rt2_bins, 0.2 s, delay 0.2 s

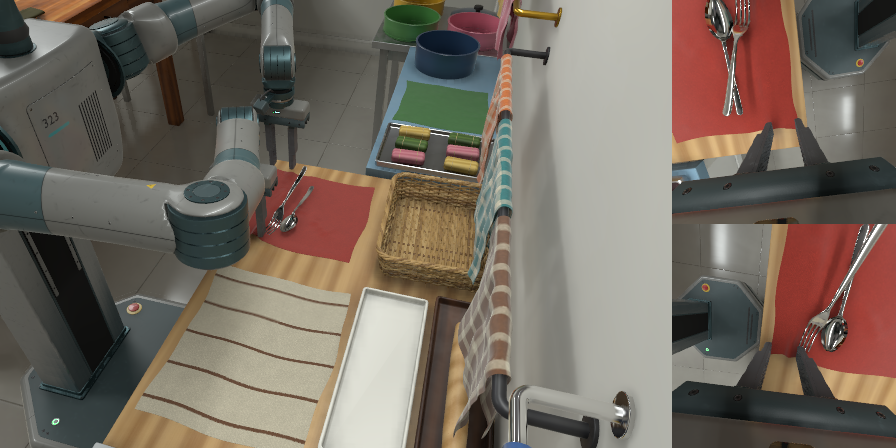R 409 90 838, 0 0 -100, 100 0 0, 44. L 412 317 865, 0 0 -100, -100 1 0, 39. Base. Camera 779 -694 1616, -16 73 -67, 97 24 3

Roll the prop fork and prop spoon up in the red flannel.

0 128 128 128 128 128 128 167 134 118 140 128 129 120 183 128 128 128
